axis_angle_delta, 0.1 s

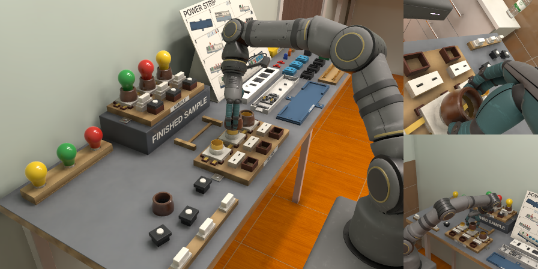R 463 -112 78, 0 0 -100, -33 94 0, 41, tips 12 13 104, 21 66 105, 6 66 105. Base. Camera 92 645 578, 44 -71 -54, -85 -52 0

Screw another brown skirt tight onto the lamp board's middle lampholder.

position: 0.0 0.1 0.0; gripper: 2.6; thumb: 0.1 1.7 -0.3; index: -0.1 -0.9 -0.1; middle: 0.0 -0.8 -0.2
base: 0.0 0.0 0.0
